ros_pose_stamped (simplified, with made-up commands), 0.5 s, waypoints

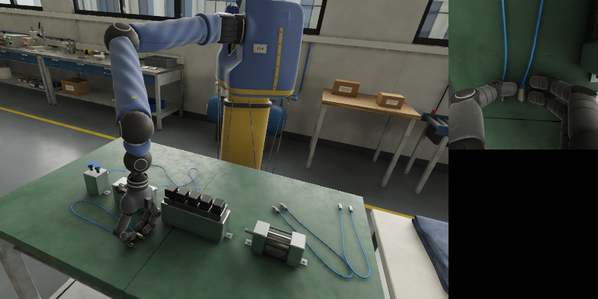R 850 -594 854, 11 -7 -99, -78 61 -13, 20, tips 0 -22 158, 15 20 159, -15 20 159. Base. Camera 1445 -451 1473, -87 17 -46, 15 99 8
pose: {position: {x: 0.8499, y: -0.5941, z: 0.8541}, orientation: {x: -0.437, y: 0.897, z: -0.058, w: 0.033}}
gripper: {position: 0.0197}
thumb: {thumb_x: 0.0000, thumb_y: -0.0219, thumb_z: 0.1582}
index: {index_x: 0.0152, index_y: 0.0204, index_z: 0.1592}
middle: {middle_x: -0.0152, middle_y: 0.0201, middle_z: 0.1594}
base: {forward: 0.0000, left: 0.0000, turn_left: 0.000}

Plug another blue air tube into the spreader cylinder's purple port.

pose: {position: {x: 0.8499, y: -0.5946, z: 0.8508}, orientation: {x: -0.437, y: 0.897, z: -0.057, w: 0.032}}
gripper: {position: 0.0060}
thumb: {thumb_x: 0.0000, thumb_y: -0.0168, thumb_z: 0.1587}
index: {index_x: 0.0152, index_y: 0.0131, index_z: 0.1597}
middle: {middle_x: -0.0152, middle_y: 0.0122, middle_z: 0.1600}
base: {forward: 0.0000, left: -0.0001, turn_left: 0.000}
